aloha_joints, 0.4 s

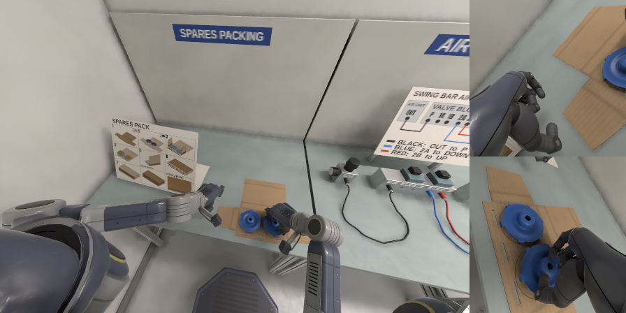R joints 37 -18 -33 118 18 -79 -49, 349 -107 19, 0 0 -100, 74 67 0, 17, tips 17 24 107, 18 67 108, 6 45 63, -10 43 56, -22 42 51. L joints 70 63 -127 122 8 -53 64, 384 138 48, 9 -3 -100, -94 33 -10, 29, tips 16 -17 107, 16 -77 108, 6 -44 75, -10 -40 66, -22 -39 60. Torso joints 649. Base. Camera 109 14 658, 66 11 -74, 16 -99 0
[1.223, 1.102, -2.221, 2.136, 0.142, -0.919, 1.116, 0.30, 0.016, -0.017, 0.107, 0.016, -0.077, 0.108, 0.006, -0.044, 0.075, -0.010, -0.040, 0.066, -0.022, -0.039, 0.060, 0.653, -0.309, -0.579, 2.066, 0.319, -1.370, -0.861, 0.18, 0.017, 0.024, 0.107, 0.018, 0.067, 0.108, 0.006, 0.045, 0.063, -0.010, 0.043, 0.056, -0.022, 0.042, 0.051, 0.649, 0.000, 0.000, 0.000]

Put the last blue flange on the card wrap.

[1.259, 1.064, -2.300, 2.070, 0.047, -0.825, 1.129, 0.30, 0.016, -0.017, 0.107, 0.016, -0.077, 0.107, 0.006, -0.044, 0.075, -0.010, -0.040, 0.066, -0.021, -0.039, 0.059, 0.652, -0.317, -0.573, 2.039, 0.319, -1.344, -0.877, 0.02, 0.017, 0.028, 0.105, 0.019, 0.060, 0.106, 0.006, 0.045, 0.062, -0.011, 0.043, 0.056, -0.021, 0.042, 0.051, 0.647, 0.000, 0.000, -0.001]
